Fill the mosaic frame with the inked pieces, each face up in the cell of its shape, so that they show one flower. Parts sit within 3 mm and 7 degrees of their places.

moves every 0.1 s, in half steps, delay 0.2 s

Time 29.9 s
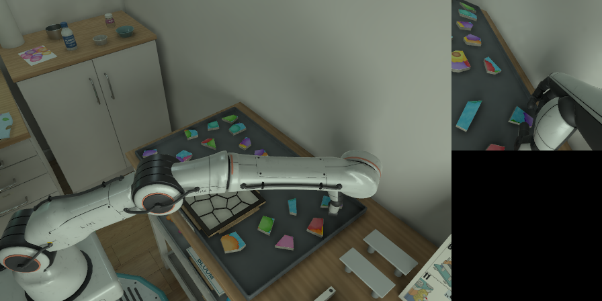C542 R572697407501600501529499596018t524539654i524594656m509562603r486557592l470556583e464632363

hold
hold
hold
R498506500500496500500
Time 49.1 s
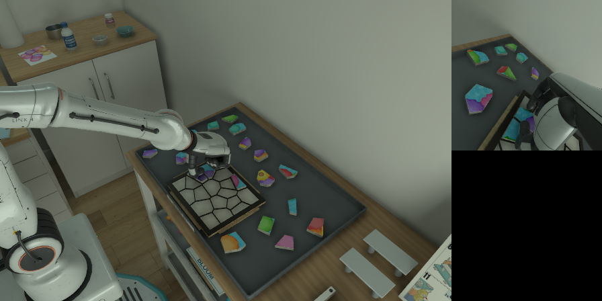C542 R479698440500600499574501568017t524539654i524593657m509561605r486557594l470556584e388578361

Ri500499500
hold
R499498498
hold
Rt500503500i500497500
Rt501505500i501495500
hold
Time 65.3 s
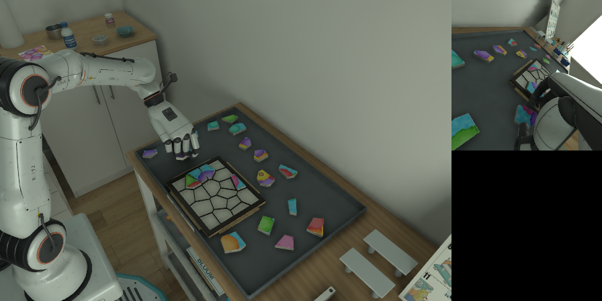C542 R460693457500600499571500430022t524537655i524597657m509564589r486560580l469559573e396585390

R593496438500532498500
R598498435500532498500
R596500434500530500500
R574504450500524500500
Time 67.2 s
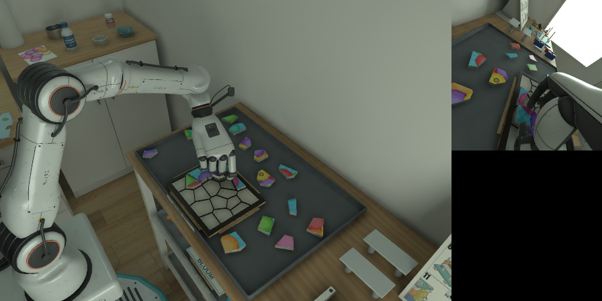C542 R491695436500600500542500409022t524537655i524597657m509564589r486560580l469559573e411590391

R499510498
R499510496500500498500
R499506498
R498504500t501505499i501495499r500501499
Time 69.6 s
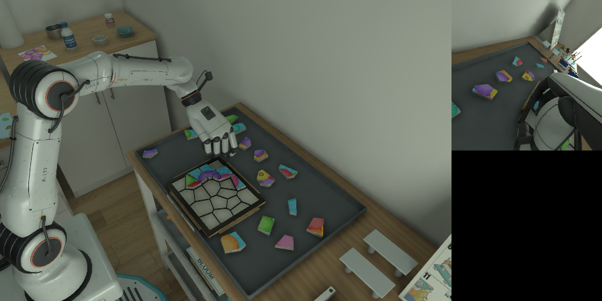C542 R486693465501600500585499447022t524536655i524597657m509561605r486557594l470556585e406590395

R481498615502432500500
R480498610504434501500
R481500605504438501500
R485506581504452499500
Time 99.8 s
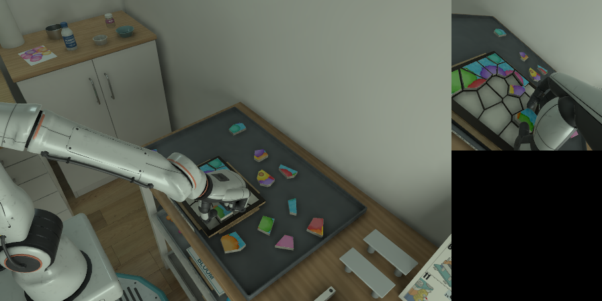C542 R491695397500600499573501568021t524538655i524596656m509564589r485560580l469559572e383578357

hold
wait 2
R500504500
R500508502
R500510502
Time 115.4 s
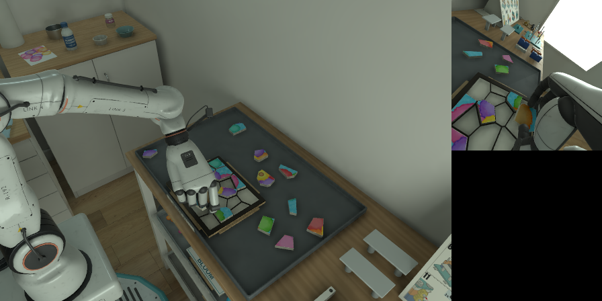C542 R478693403501600499535499406027t524534655i524600657m509564589r486561580l468560572e394579368

R496510499
hold
hold
hold
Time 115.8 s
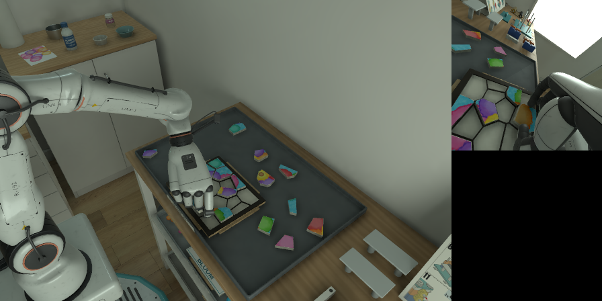C542 R477695403500600500532500405027t524534655i524600657m509564589r486561580l468560572e397580370

hold
hold
R500498498
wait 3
R500504498
R500508498500502500500
R500510498t500507497i500496499
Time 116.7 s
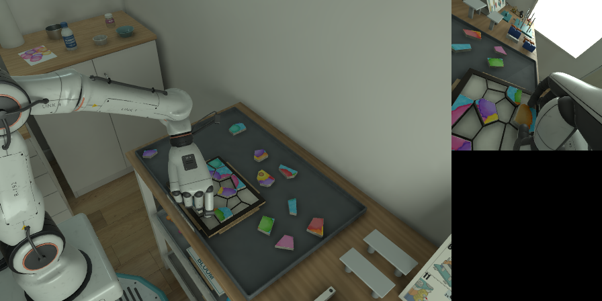C542 R477695403500600500532500405027t524534655i524600657m509564589r486561580l468560572e397580370

R500510500
R500508500
R500506498t500505499i501496499
Rt500501500i500498500
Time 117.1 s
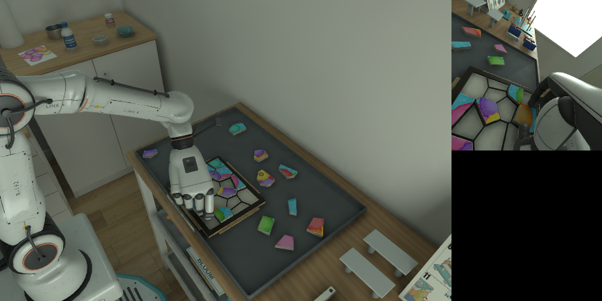C542 R477698403500600500531500405026t523534654i523601657m509564589r486561580l468560572e398581372

R499502498t500499500i500501500
Rt500498500
Ri500502501
Rt500498500i500501501m500499502r500499501l500499501
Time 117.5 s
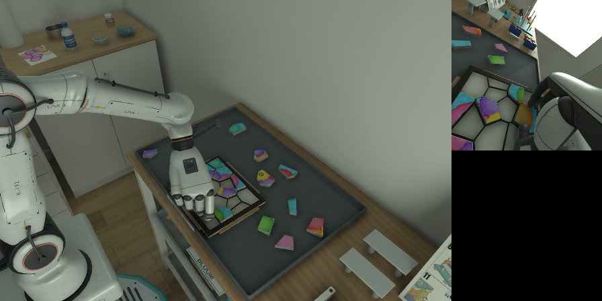C542 R477698403500600500531500405028t523533654i523602657m509564589r486561580l468560572e398581372

Rt500499500i500500499m500499508r500499502l501497504
Ri500499499m500499508r500497509l502496506
Rm500500509r500498506l501498507
Rm500500508
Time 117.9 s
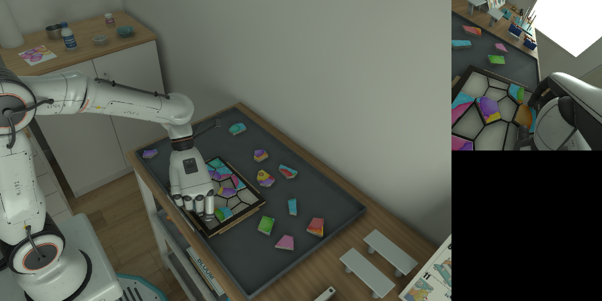C542 R477698403500600500531500405029t523532654i523602657m509562596r486559584l469556576e398581372

R500490500m500500507r500500503l501500502
R500482500t500505500i500497499r500499507l501500504
R504474499500498500500t501511500i501492500m500500502
R513472499500494500500t501512500i501488500
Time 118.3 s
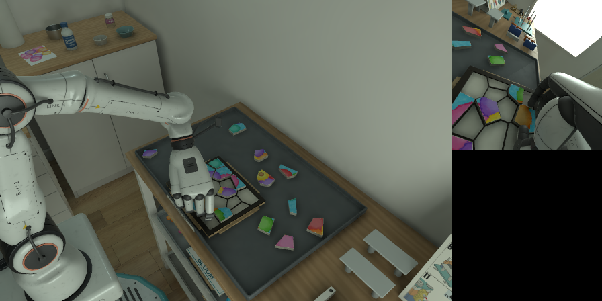C542 R477697403500600500531500405027t523533654i523601656m509562605r486557591l470556582e397580371

R537478499500480500500t501500500i500499500
R564490499500466500500t500500499i500499499m500500498r500501498l500500499
R592498501500452500500t500499500i501495500m500500501r499500500l500500501
R609498501500442498500t500502500i501495500m500500501
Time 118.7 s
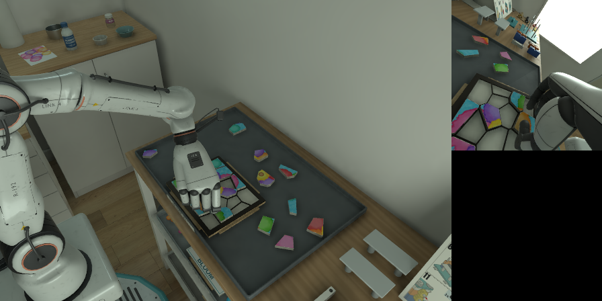C542 R485692403499600500544500410017t524540654i524594656m509562605r486557593l470556584e397580370

R615498501500438498500t500504500i500496500r500500501
R619498500501436496500t500501500i500499500l501500500
R619498502503436497500t500502499i500497499m500500498r500500498l501500498
R617496501503436497500t500502500i500499500m499500500r500500499l501500500
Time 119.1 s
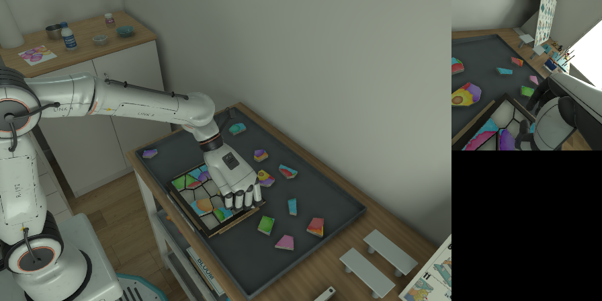C542 R510693404498600499579501439011t524543654i525589657m509562605r486557594l470556585e404582370

R615498501503438495500t500501500i500498499m499500500l500499500
R605502500503444495500t500501501i500500501m500500501r500500501l500500501
R582506499501456494500t500501500i500498500
R558512499501470494500t500501500i499500500
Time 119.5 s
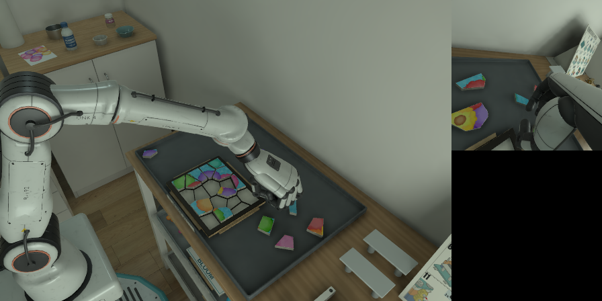C542 R537694404497600499599503485009t524545654i525588657m509562605r486557594l470555585e415585370

R531514499503484495500i500500499
R509512498i500501500
hold
hold
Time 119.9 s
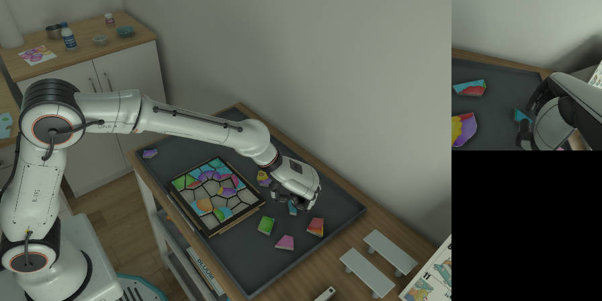C542 R542697404499600499600501496008t524545654i525588656m509562605r486557594l470556585e421588370

R500498500500500498500
hold
R498500500
R498506500
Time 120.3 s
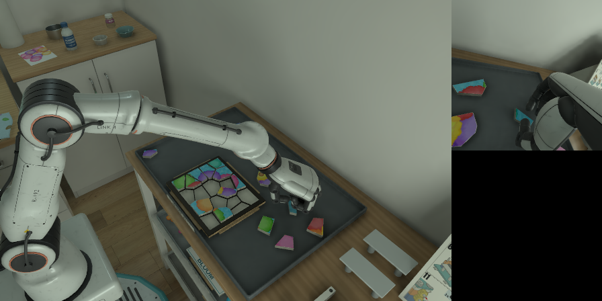C542 R543697404500600500600500496008t525545654i525588657m509562605r486557594l470556585e421588370

R498512500
R498516500
R498514500t500502500i500497500
R499508498t500505500i501495500
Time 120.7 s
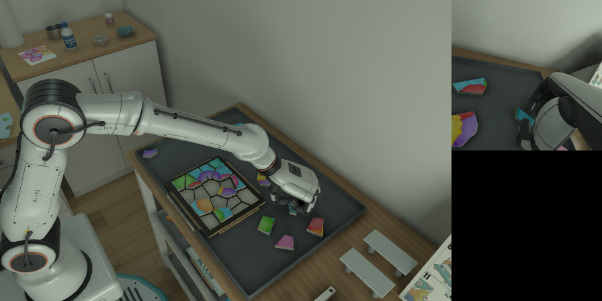C542 R543699404500600500600500496008t525545654i525588657m509562605r486557594l470556585e422588370

R499502498i501495500
Ri500496500
Rt500500499i500498498r500500499l500500499
Rt500502498i500496497m500500497r500501497l501500497
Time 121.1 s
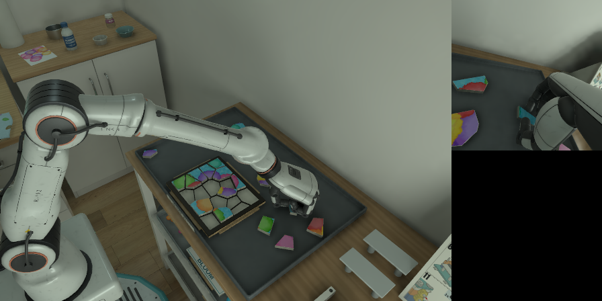C542 R543700404500600500600500495004t524548655i526585657m509562605r486557594l470556585e422588370

R498500500t501505497i501495497m500500495r500500496l501501496
Rr500500496l501501496
Rt501506498i501495498m500500495r500500496l501501496
Rm500500496r500500496l501501497
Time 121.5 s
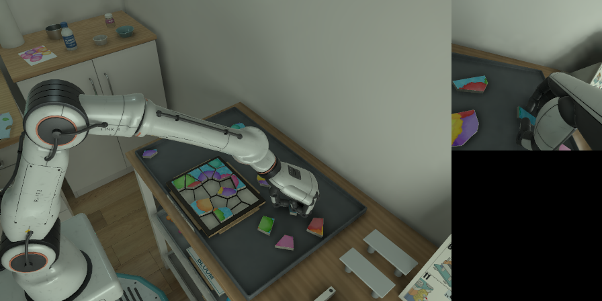C542 R543701404500600500600500495004t525548654i526585656m509562601r486557590l470556581e422588370

Rm500500496r500501496l500501497
Rm500500496r500501496l500501497
R498496500m500500496r500501496l500501497
R498490500m500500496r499501496l500501497
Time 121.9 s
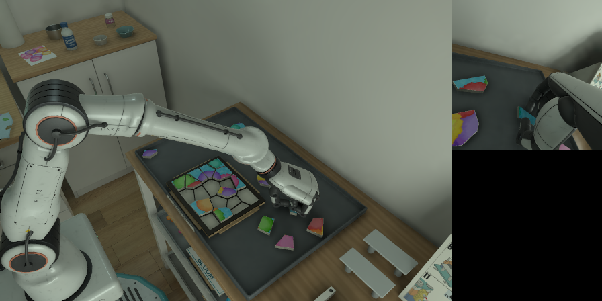C542 R543701404500600500600500495004t525548654i526585656m509562595r486558584l470558576e422588370

R500482500m500501496l500501497
R498474500r499502498
R494468499500504500500m500502498
R478470497500514500500
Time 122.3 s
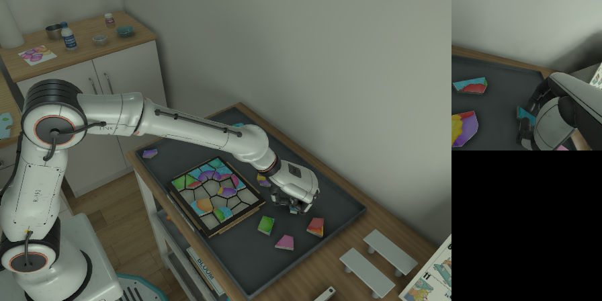C542 R543698404500600500600500495004t525548654i526585656m509563590r486559580l469559573e421588370

R453478497500528500500r500502499
R427486497502544500500
R407494494502558500500
R397498494500566500500
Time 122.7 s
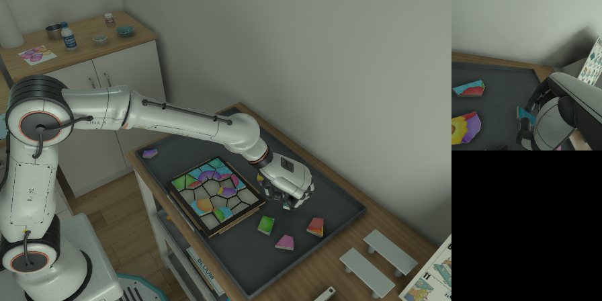C542 R531693404500600501595500470005t525548654i526585656m509564589r486561580l469559572e413584370

R392500495498568500500
R399502494498564501500
R419506493500552502500
R446510495499534504500
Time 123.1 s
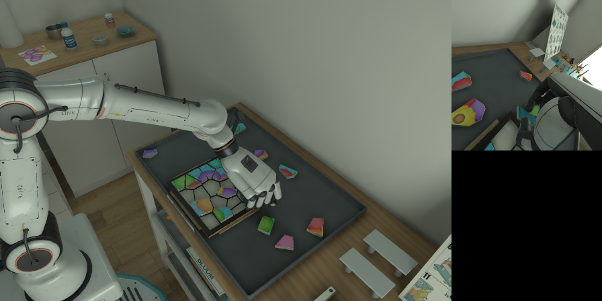C542 R511692403503600501574499432005t525548654i526585656m509564589r486561580l469559572e404582370

R472512497499516506500
R490510498
R498506500
hold
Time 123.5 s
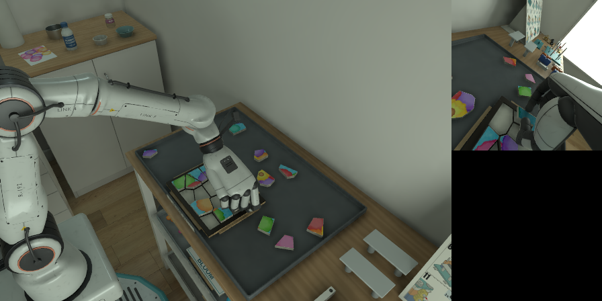C542 R504695402502600501562499422005t525548654i526585656m509564589r486561580l469559572e403582371

hold
hold
R499504498500500502500
R499508498
R500510500498500501500
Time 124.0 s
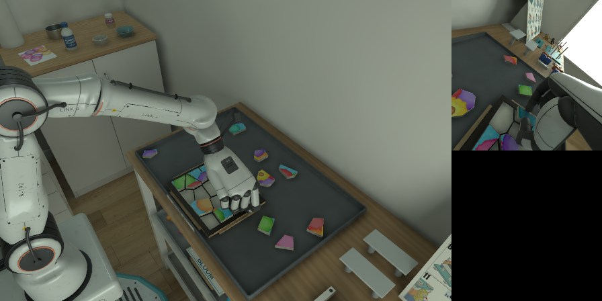C542 R504695402501600501562500422005t525548654i526585656m509564589r486561580l469559572e404582372

R498510500
R498508500
R499506498t500505498i500496499
R500504498t500502499i500499499
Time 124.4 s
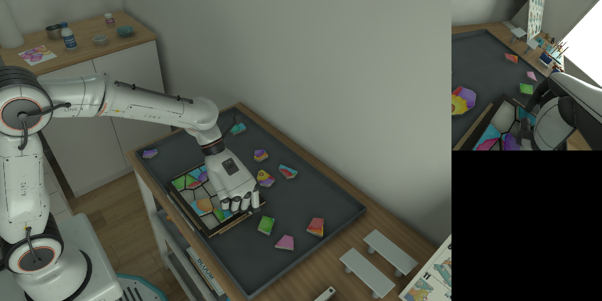C542 R504697402500600499562499422005t525548654i526585656m509564589r486561580l469559572e405582373

Rt500499500i500501500
Rt500498500
R498500500i500501500
Rt500499500i500501500m500499503r500499502l500499502
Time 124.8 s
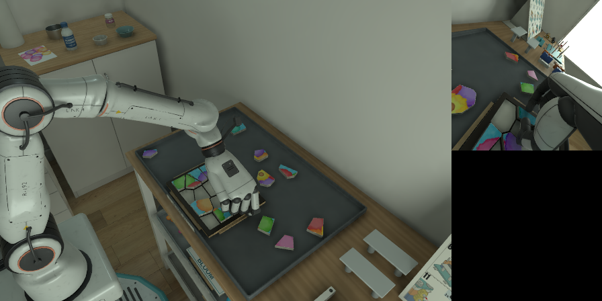C542 R504698402500600499562499422006t524547654i525585656m509564589r486561580l469559572e406583373

Ri500501500m500498507r500500504
Rr500499502l500499502
Rm500499505r500499503l501499502
R500496498m500500506r500496505l502497504
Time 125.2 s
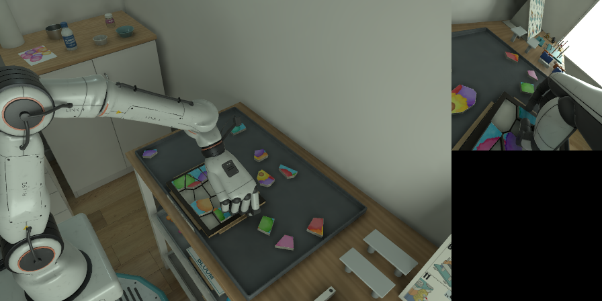C542 R504699402500600499562499422007t524546654i525586656m509562594r486561582l469558574e406583373

R500490498m500500503r500497506l502496505
R500482498t500497500i499503500m500500503r500499503l501499507
R503474497t500492500i499508500m500500503r500500503
R514472495500496500500i499508500m500499504r500500503l500501504
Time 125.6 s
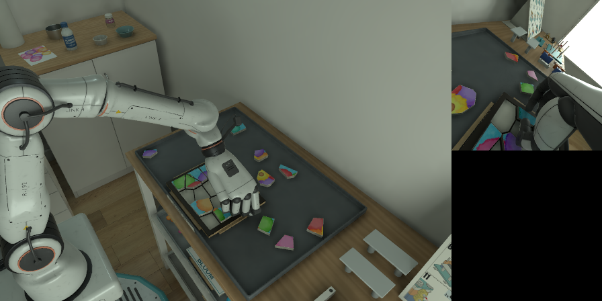C542 R504697402500600499562499422008t524546654i525588656m509562600r486557589l470554580e405582373

R540478487500488500500m500500503r500500503
R567490479500482500500m500500503r500500503
R593496473502476500500
R608500468500470500500
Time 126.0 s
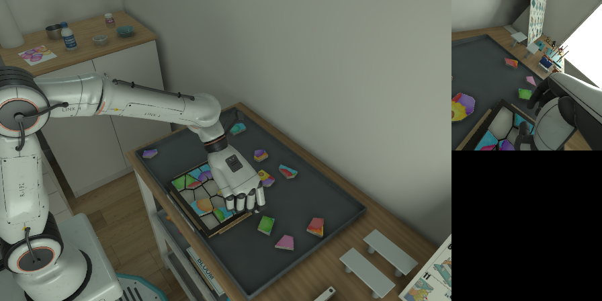C542 R513692400500600499568500427019t524538654i524595656m509561604r486557592l470555584e407583372

R616498464500468498500r500500501
R617498464501468496500
R615498466501470496500
R606502468501470496500
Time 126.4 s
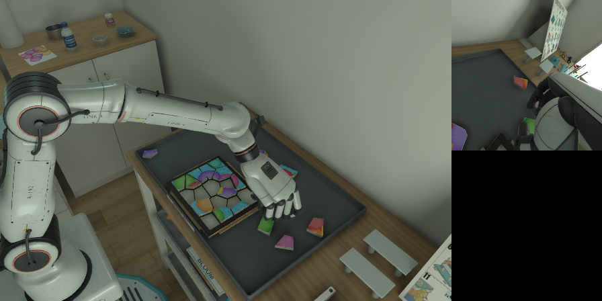C542 R537693393498600500583501444019t524538654i524596657m509561605r486557594l470555584e419587371

R585508473501476496500
R558512481501484494500
R529514490
R509512498501498496500
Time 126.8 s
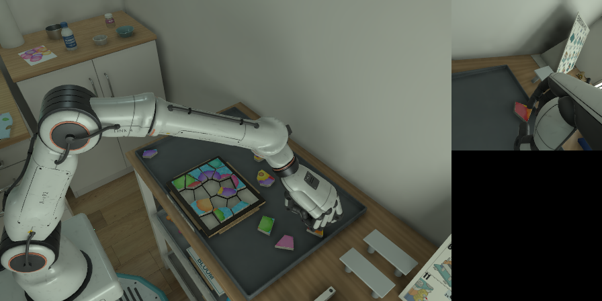C542 R554694387498600499591502459019t524538654i524596657m509561605r486557594l470555584e430593370

hold
R498502500
hold
hold
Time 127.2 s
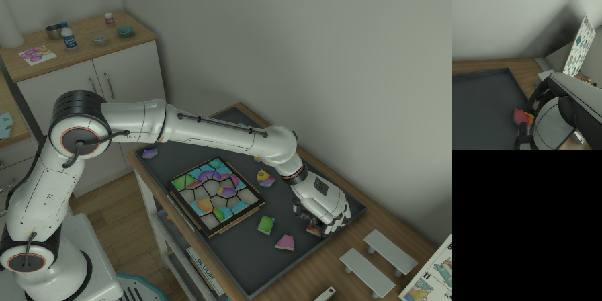C542 R557697387499600500592501461019t524538654i524596657m509561605r486557594l470555584e431594370

hold
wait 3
R498496500
hold
hold
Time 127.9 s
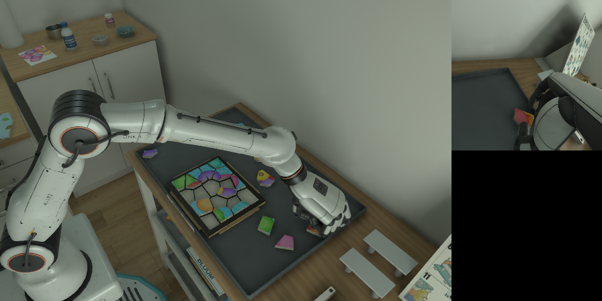C542 R557697387500600500592500461019t524538654i524596657m509561605r486557594l470555584e431594370

hold
R498506500
R498514500
R498518500500502500500
R498512500t500503500i500497500
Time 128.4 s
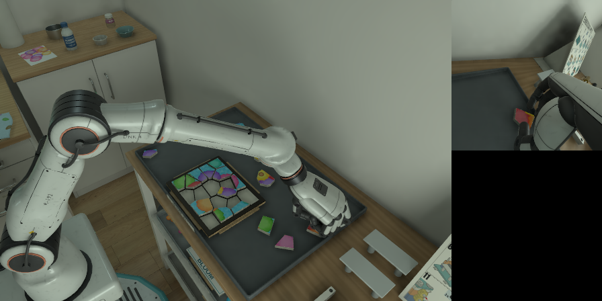C542 R557698387500600500592500461019t524538654i524596657m509561605r486557594l470555584e432594370

R498508500t500505500i500495500
Ri501495500
R498500500i500499500
Rt500499500i501498499m500500499r500500499
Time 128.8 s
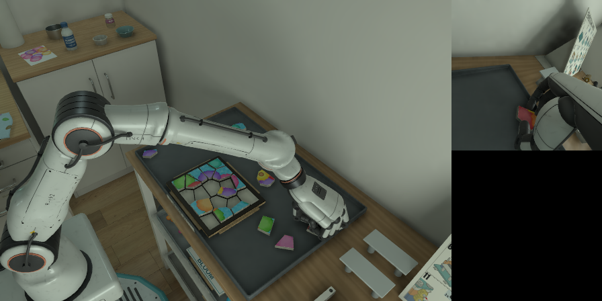C542 R557700387500600500592500460015t524541655i524593657m509561605r486557594l470555584e432595370

Rt500502499i501496498m500500496r500500497l500501497
Rt500504498i501494497m500499495r500500496l501501496
Rm500500495r500500496
Rt500506498i500493498m500500495r500500496l501501496
Rm500500496r500500496
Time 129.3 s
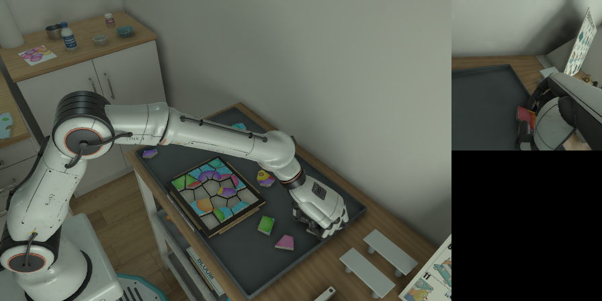C542 R557701387500600500592500460015t524540655i525592656m509561601r486557590l470556581e433595370

R498496500m500500496r500501496l500501497
R498494500t501506498m500500496r500501496l500501497
R500486500m500500496r500501496l500501497
R498478500m500501496r499501496l500501497
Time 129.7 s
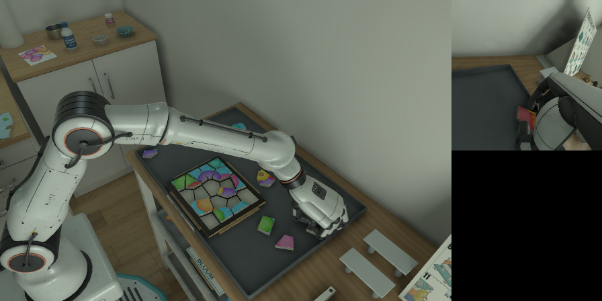C542 R557700387500600500592500460015t524540655i524592657m509561595r486558585l470558577e432594370

R496470501
R491468502500498500500m500502498r499502498l500501498
R471474510500492500500
R448482519500486500500
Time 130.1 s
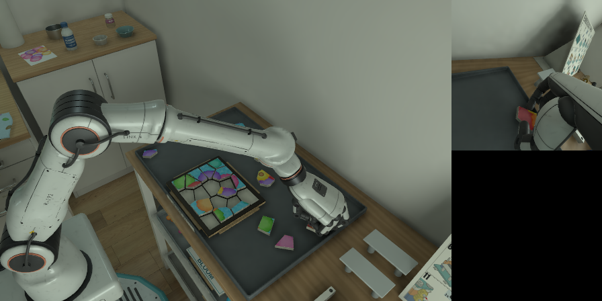C542 R556696387500600500592500460015t525540655i524591657m509562591r486559581l469559574e430593370

R422488527500480500500m500501499r500502499
R403494535500476500500
R390498538500472500500
R386500539500470502500
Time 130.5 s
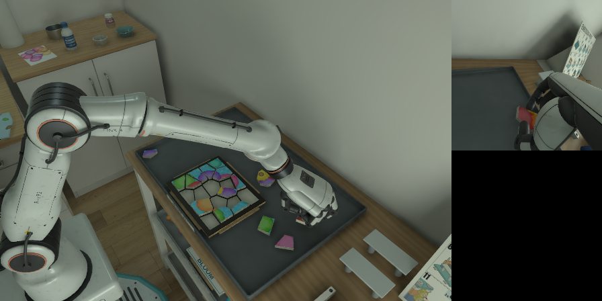C542 R544693392500600500596500471016t525540655i524591657m509564589r486561580l469560572e417586368

R386500539501470502500
R388500539501472502500
R388500539501472504500
R390500540501470504500
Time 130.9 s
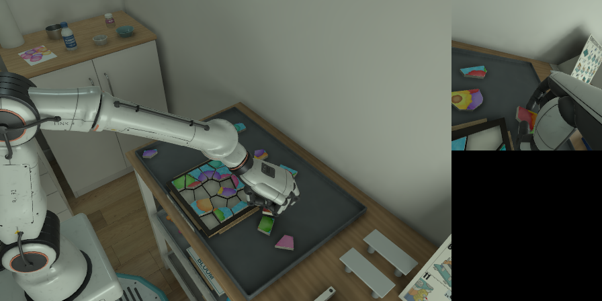C542 R520692400501600499600499493016t525540655i524591657m509564589r486561580l469560572e398580363

R387500541501470504500
R388500539501472502500
R390500538501472504500
R401502536501472504500
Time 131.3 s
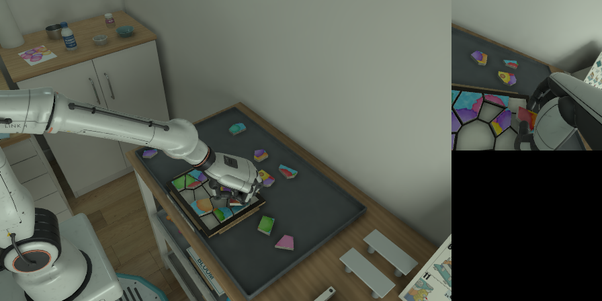C542 R496692409501600499599499514016t525540655i524591657m509564589r486561580l469560572e381578356

R423506529501478504500
R446510520501486504500
R471512511501492504500
R488510505
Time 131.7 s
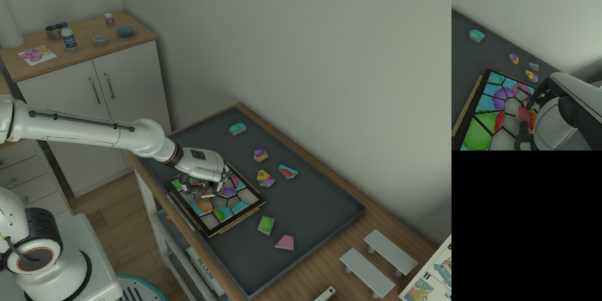C542 R476693416501600499595499532016t525540655i524591657m509564589r486561580l469560572e371579349

hold
R500502500501500502500
R500500500
hold
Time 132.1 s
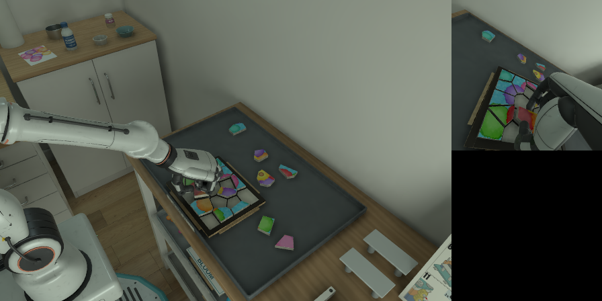C542 R474695417500600499594500534016t525540655i524591657m509564589r486561580l469560572e371579349

hold
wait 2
R502500499
hold
hold
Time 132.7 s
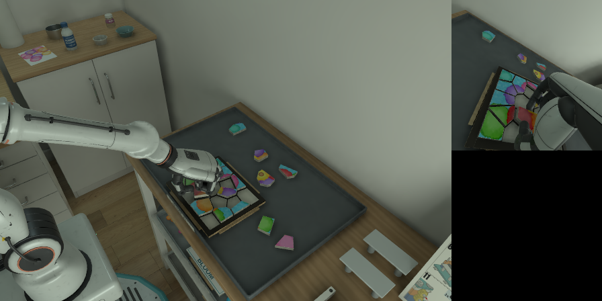C542 R474695417500600500594500534016t525540655i524591657m509564589r486561580l469560572e372579349

hold
R500502500500498498500
R500508500
R500510498500498500500
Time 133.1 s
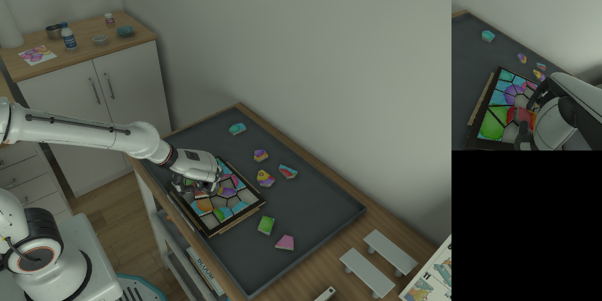C542 R475695417500600500594500534016t525540655i524591657m509564589r486561580l469560572e372579349

R499510498
R498508500
R500506500t500505498i501496498
R500504498t500502499i500498499
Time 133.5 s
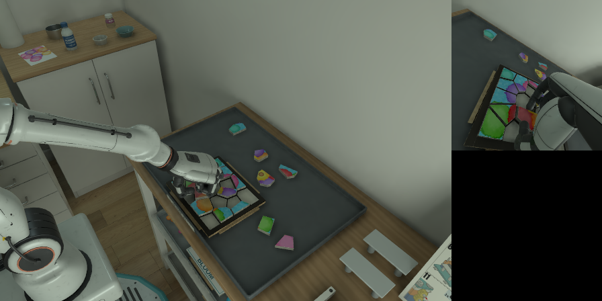C542 R474697417500600500594500535016t525540655i524591657m509564589r486561580l469560572e373579350

R500504498t500499500i500501500
Rt500498500i500502500
hold
Rt500499500i500502500m500499505r500498503l501498503
